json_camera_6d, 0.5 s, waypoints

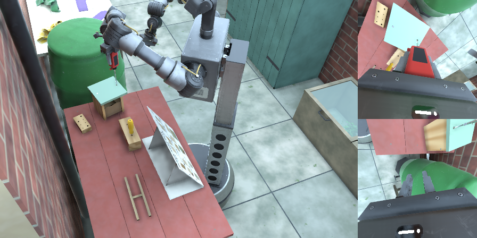R -228 -396 2082, -42 78 46, -69 6 -72, 27. L -358 -322 1862, -3 66 75, 62 -58 53, 42. Base. Camera 1576, 4 -66 -75
{"right": {"position": [-0.228, -0.396, 2.082], "rotation": [0.590, 0.625, -0.511, -0.687, 0.055, -0.725], "gripper": 0.027}, "left": {"position": [-0.358, -0.322, 1.862], "rotation": [-0.787, -0.482, 0.385, 0.617, -0.579, 0.534], "gripper": 0.042}, "base": [0.000, 0.000, 0.000]}

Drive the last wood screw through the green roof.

{"right": {"position": [-0.228, -0.396, 2.082], "rotation": [0.590, 0.625, -0.511, -0.687, 0.055, -0.725], "gripper": 0.027}, "left": {"position": [-0.358, -0.318, 1.866], "rotation": [-0.787, -0.482, 0.386, 0.617, -0.578, 0.534], "gripper": 0.032}, "base": [0.000, 0.000, 0.000]}
